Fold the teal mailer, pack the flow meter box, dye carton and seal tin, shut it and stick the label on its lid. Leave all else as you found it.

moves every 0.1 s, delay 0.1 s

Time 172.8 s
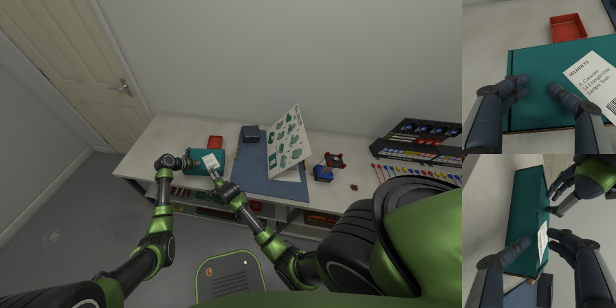C551 R471688366447523582487403520026t500478645i512521646m488521647e553656257 L442685390502569572596518480028t500522645i512477647m488477647e438650268 E488552

R496500507
R496500507 Lt500510503
R496500507500499500500 Lt500511503
R496501506
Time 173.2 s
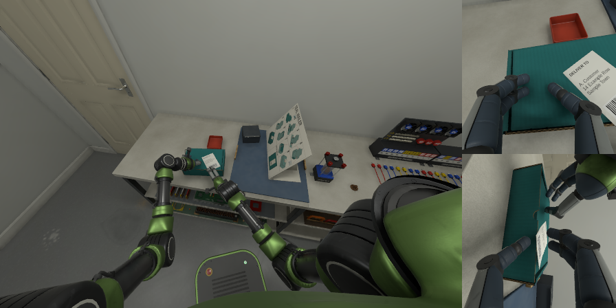C551 R470688368447523582487403520026t500478645i512521646m488521647e551656259 L442685390502569572597517480028t500523645i512477647m488477647e438650268 E488552

R496500506
R496500506 Lt500511503
R497499507
R497499507 Lt500512503
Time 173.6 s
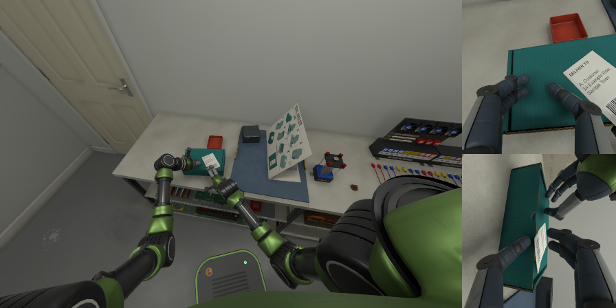C551 R469687370447523581487403519026t500478645i512521646m488521647e550656261 L442685390502569572597517481029t500523645i512477647m488477647e438650268 E488552

R497498506
R497495505
R498493504t500501501
R498492504
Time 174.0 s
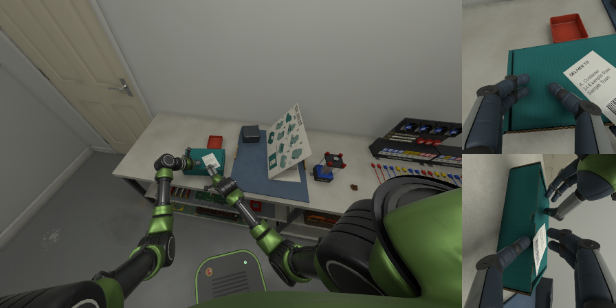C551 R468687372447524581487403520027t500477645i512521646m488521647e549656263 L442685390502569572597518481029t500523645i512477647m488477647e438650269 E488552

R499492505 Lt500512503
R499491505t500505500
R500491506t500506499
R500491507t500508499 Lt500512502
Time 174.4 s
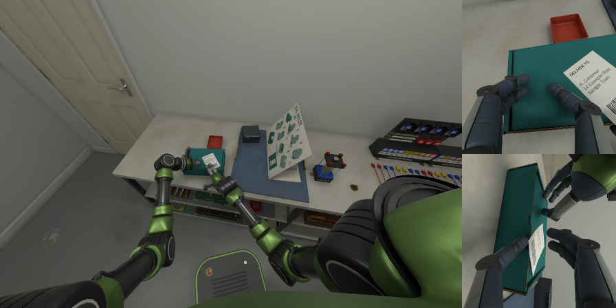C551 R468685372447525581487403521031t500473647i512521646m488521647e549656263 L442685390502569572597518481029t500524646i512477647m488477647e438650269 E488552

R500491508t500509498
R500491509t500511497
R500493510t500511497
R500493511t500512497
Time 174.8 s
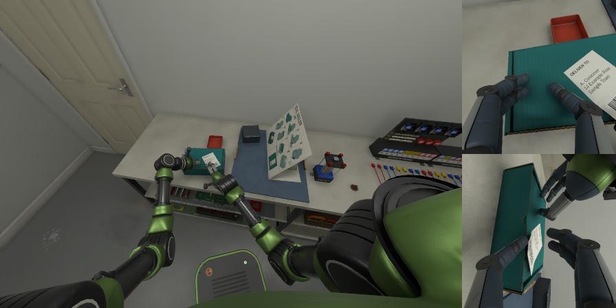C551 R468683372447525581487403521031t500473647i512521646m488521647e548656263 L442685390502569572597518481031t500525646i512477647m488477647e438650269 E488552

R500495511
R501499508t500499500 Lt500510502
R501499506500500500500t500495501
Rt500494501 Lt500509502
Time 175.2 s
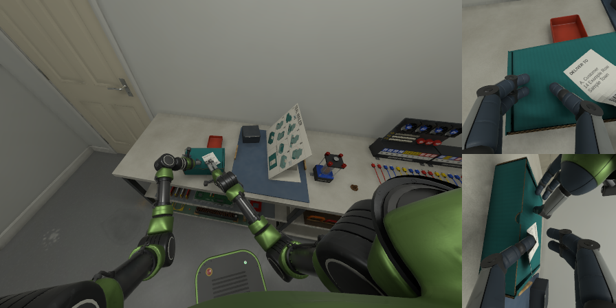C551 R468681376447524581487403520020t500484644i512521646m488521647e547656265 L442685390502569572597517481031t500526646i512477647m488477647e438650268 E488552

hold
L500513496
Lt500508502
hold
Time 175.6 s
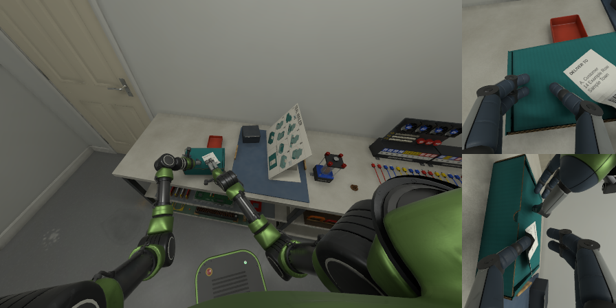C551 R469681377447524581487403520026t500478645i512521646m488521647e547656266 L442685390502569572597517481031t500525646i512477647m488477647e438650268 E488552

hold
hold
R500500499 Lt500508502
hold
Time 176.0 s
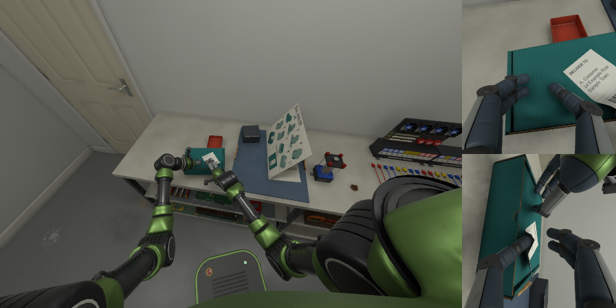C551 R469681377447524581487403520026t500478645i512521646m488521647e547656265 L442685390502569572597517481031t500525646i512477647m488477647e438650268 E488552

Lt500507502
hold
hold
R501500501499499499500
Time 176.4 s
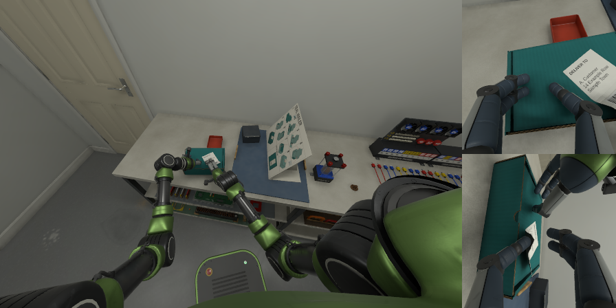C551 R469681377447524581487403520026t500478645i512521646m488521647e547656265 L442685390502569572597517481030t500525646i512477647m488477647e438650268 E488552

R502500502497498498500 Lt500507502
R504499504495497496500
R504499505493497495500
R505499506492497495500
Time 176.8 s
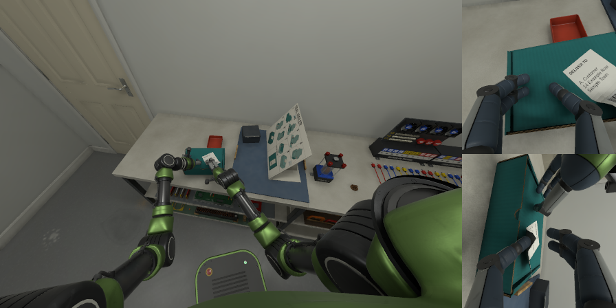C551 R470681377445529579484404523026t500478645i512521646m488521647e546656266 L442685390502569572597517481030t500525646i512477647m488477647e438650268 E488552

R504499506492497495500
R505500506493497495500 Lt500507502
R504500506493497494500
R504500506493497494500 Lt500506502
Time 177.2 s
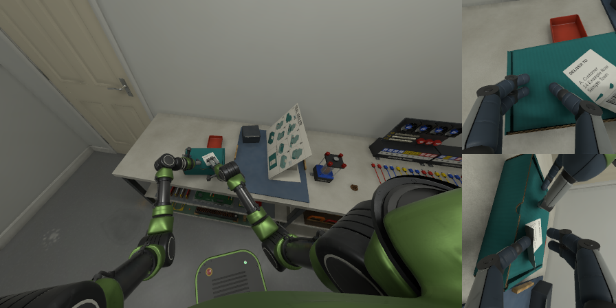C551 R471681379445538574478407530026t500478645i512521646m488521647e544655271 L442685390502569572597517481030t500525646i512477647m488477647e438650268 E488552

R504500505492498494500
R504500506492498494500 Lt500506501
R504500506493498494500
R503500506493498494500
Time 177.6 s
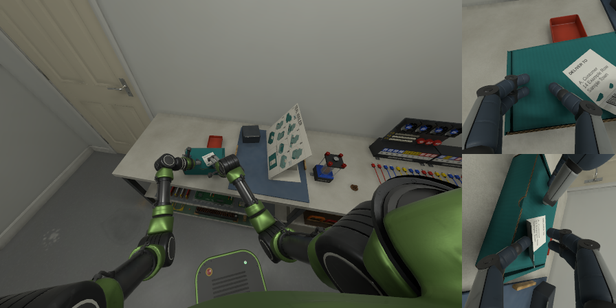C551 R473682381446550568469413539026t500478645i512521646m488521647e541654276 L442685390502569572597517481030t500524645i512477647m488477647e438650268 E488552

R503500506493498494500
R503500506493498494500 Lt500506502
R503499505494498496500
hold
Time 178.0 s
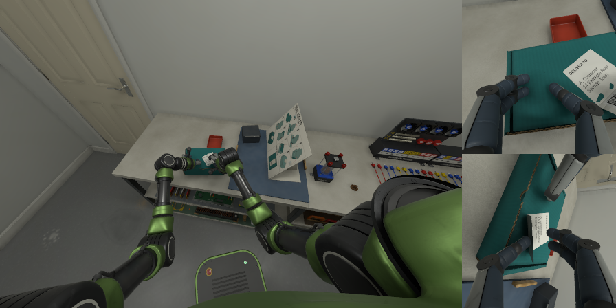C551 R474682383448559562462419545026t500478645i512521646m488521647e538652282 L442685390502569572597517481030t500524645i512477647m488477647e438650268 E488552

hold
hold
Rm500499499
R500501499499500499500t500504500i500496500m500494499
R501503499498500498500m500495500 Lt500506503
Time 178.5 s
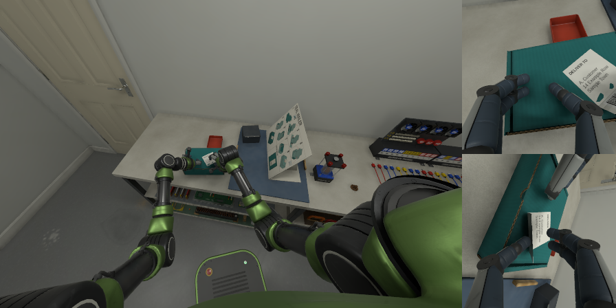C551 R475682383448561560461421546026t500478645i512521646m488521647e537651284 L442685390502569572597517481030t500524645i512477647m488477647e438650268 E488552

R502504498498500497500t500504500i500495500
R503504497497500497500t500504500i500495500m500496500
R502504497497500497500t500504500i500495500m500495500
R502503498497500498500t500504500i500495500m500495500
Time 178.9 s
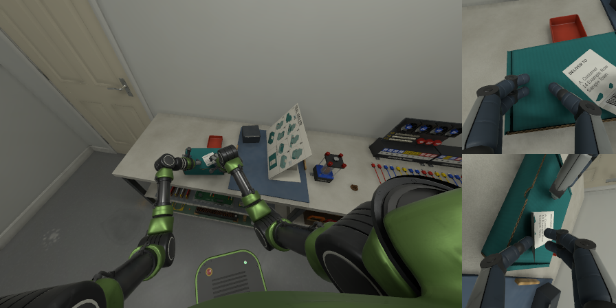C551 R475683383450564559458423548016t500483645i512515646m488516647e537651285 L442685390502569572597517481030t500524646i512477647m488477647e438650268 E488552

Rt500504500i500495500m500495500
Rt500504500i500495500m500495500
R500501500t500504500i500495500m500495500 Lt500506501
Rt500504500i500495500m500495500
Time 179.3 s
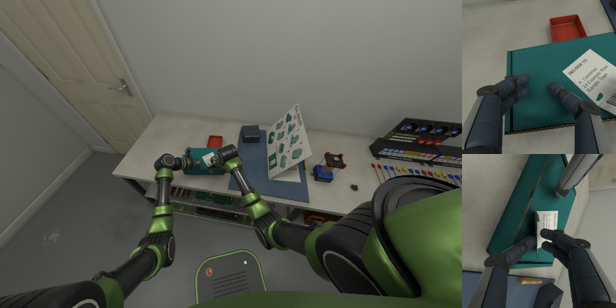C551 R476684382451566557457425550005t500488645i512510647m488510647e537651286 L442685390502569572597517481030t500524646i512477647m488477647e438650268 E488552

R499500501499500499500t500504500i500496500m500495500
R498498502497500497500t500502500i500499500
R497496503496500496500t500505498i500495498m500496498
R497496504495500495500t500511494i500490495m500493496
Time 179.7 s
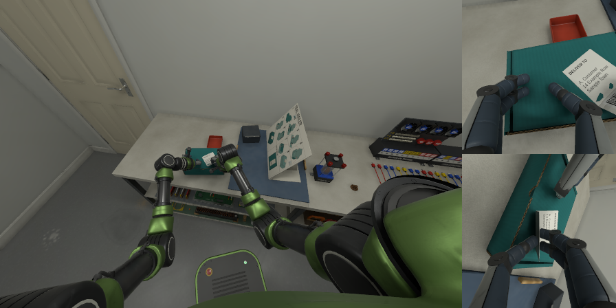C551 R476684383452567556456426551000t500491646i512507647m488505647e536650287 L442685390502569572597517481030t500524645i512477647m488477647e438650268 E488552

R497496504495500495500t500516491i500486493m500489494
R498496503496500497500t500514492m500491495
R498495502497500498500t500514493i500485493 Lt500506502
R500496500m500493497
